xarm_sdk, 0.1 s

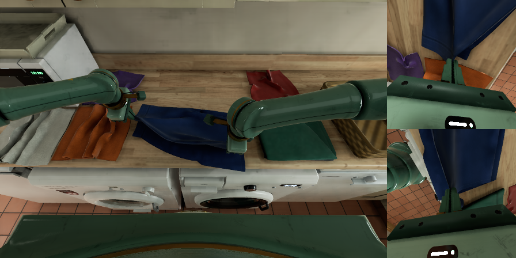R 366 -125 1034, 23 -2 -97, 97 -12 23, 2. L 493 247 1021, 27 -2 -96, -96 7 -27, 3. Base. Head 0 56. Camera 96 0 1520, 56 0 -83, 0 -100 0
right.set_servo_cartesian([365.5, -124.8, 1033.8, 166.6, -0.6, 83.2])
right.set_gripper_position(18)
left.set_servo_cartesian([493.5, 246.9, 1020.7, -164.1, -0.1, -94.3])
left.set_gripper_position(24)
base.move(0.0, 0.0, 0.0)
head.move(0.1, 56.1)

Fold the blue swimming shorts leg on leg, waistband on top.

right.set_servo_cartesian([385.1, -125.6, 1062.1, 162.1, -0.6, 83.3])
right.set_gripper_position(4)
left.set_servo_cartesian([507.0, 250.0, 1035.9, -159.6, -0.2, -94.3])
left.set_gripper_position(2)
base.move(0.2, 0.0, 0.0)
